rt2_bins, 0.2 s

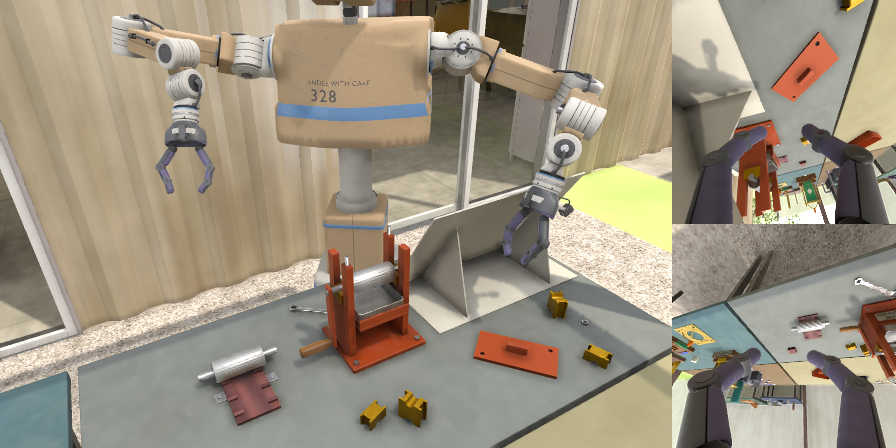R 400 -333 337, 53 7 -84, -24 97 -7, 54, tips 0 -35 146, 0 35 146. L 398 405 200, 36 -33 -87, 86 48 17, 40, tips 0 29 146, 0 -28 146. Base. Camera 1337 193 788, -86 -17 -49, -17 99 -5

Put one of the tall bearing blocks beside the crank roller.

0 128 128 128 128 128 128 145 128 128 128 128 128 128 120 147 111 127 149 173 174 128 128 128 128 128 128 128 128 128
